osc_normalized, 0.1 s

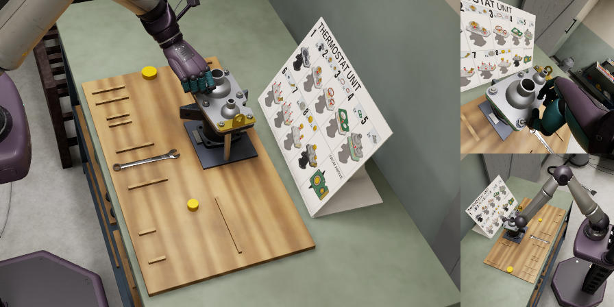R 564 69 995, 14 -2 -99, 38 -92 7, 11, tips 17 29 106, 18 66 108, 6 43 74, -10 40 65, -21 39 59. Base. Camera 175 -1045 2104, 26 61 -75, 94 -35 5

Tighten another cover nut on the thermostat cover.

[-0.002, 0.064, -0.013, 0.016, 0.045, -0.096, 0.78, 0.000, 0.000, 0.000, 0.000, 0.000, 0.000, 0.000, 0.000, 0.000, 0.000, 0.000, 0.000, 0.000, 0.000, 0.000, 0.000, 0.000, 0.000]
